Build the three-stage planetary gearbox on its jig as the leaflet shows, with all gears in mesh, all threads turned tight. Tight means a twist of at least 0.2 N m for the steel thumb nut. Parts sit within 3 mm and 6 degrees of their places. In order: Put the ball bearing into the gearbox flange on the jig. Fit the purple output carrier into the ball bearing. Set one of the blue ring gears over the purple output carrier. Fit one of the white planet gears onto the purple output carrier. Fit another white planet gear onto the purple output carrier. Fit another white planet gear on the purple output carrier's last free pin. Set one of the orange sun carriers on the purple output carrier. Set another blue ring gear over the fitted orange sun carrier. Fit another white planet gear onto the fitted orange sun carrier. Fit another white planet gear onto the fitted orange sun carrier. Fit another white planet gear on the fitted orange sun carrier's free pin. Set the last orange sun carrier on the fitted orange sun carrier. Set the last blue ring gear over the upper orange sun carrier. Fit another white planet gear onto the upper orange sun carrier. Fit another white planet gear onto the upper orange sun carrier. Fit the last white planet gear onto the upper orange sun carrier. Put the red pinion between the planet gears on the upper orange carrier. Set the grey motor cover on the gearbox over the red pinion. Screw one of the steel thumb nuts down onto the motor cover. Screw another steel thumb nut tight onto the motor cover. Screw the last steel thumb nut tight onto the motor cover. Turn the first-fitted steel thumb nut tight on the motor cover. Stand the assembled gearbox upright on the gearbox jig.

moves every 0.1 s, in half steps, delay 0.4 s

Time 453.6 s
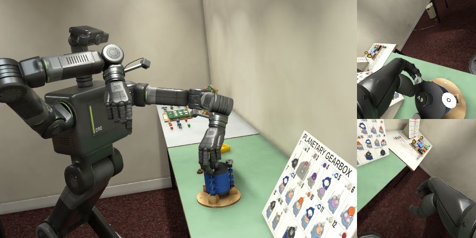C515 R457570514500600500521500402022t515522624i515572626m506544574r490540566l478540559e381524502 L515624551500600500551500586016t517469624i525439626m505438625r490456556l478458551e515582646

L497498506t509487497i498510497
Lt510485496i497511496m500507497
Lt510483495i497512496
Lt507488497i498509497m500505498
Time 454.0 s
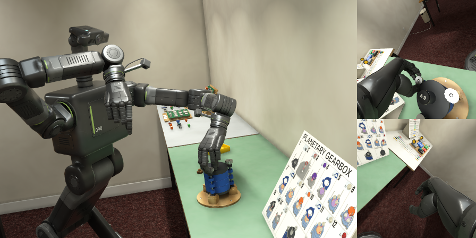C515 R457570514500600500521500402022t515522624i515572626m506544574r490540566l478540559e381524502 L515624551500600500559500581013t504467622i525438625m506440624r490456556l478458551e514583643

Lt502497499i500503499m500501499
Lt500501500i500499500m500499500
Lt500501500i500498500m500498500
Lt500501500i500498500m500498500
Lt501502500i500497500m500498500
Lt504506500i500494500m500494500r500501502l500501501
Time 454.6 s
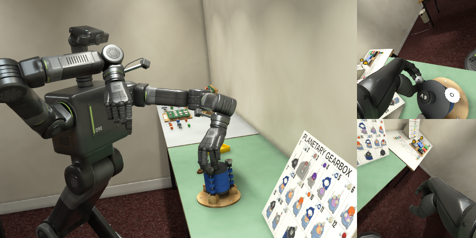C515 R457570514500600500521500402022t515522624i515572626m506544574r490540566l478540559e381524502 L515624551500600500560500580014t506468623i525438625m506440624r490456556l478458551e514583643

Lt508508501i499494500m500491500r500501504l500502503
Lt510507501m500493500r500501505l500502506
Lt506503501r500502507
Lt504501501m500500501r500502506l501500505
